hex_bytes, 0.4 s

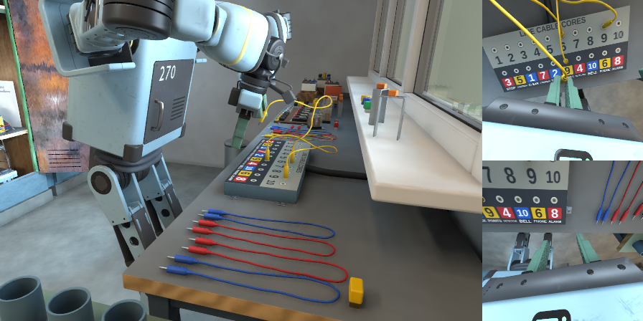R -6 203 769, -27 96 4, -3 4 -100, 52. L 62 176 962, 15 98 -9, -64 2 -77, 11. Base. Camera 347, 1 32 95, 100 -2 0

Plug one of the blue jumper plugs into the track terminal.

733B4992382047589786DA5EBDD848801B387D0FFF800800800
